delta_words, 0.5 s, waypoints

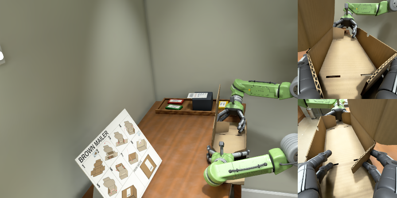R 313 815 1488, -38 55 -74, -89 -1 45, 94, tips 18 -47 147, 18 63 143, -18 48 146, -18 -47 146. L 255 831 1292, 35 22 91, 93 0 -36, 126, tips 18 93 132, 18 -81 142, -18 -83 141, -18 94 133. Base. Camera 1638, -4 38 92, 99 12 0

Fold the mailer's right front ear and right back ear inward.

R right 8 down 8 near 5 ccw 5 tipright 1 close 23t500502500i500480504m500489500r500511500 L right 1 down 1 away 14 tipaway 1 ccw 1t500491506i500509504m500508504r500464515 B500500500
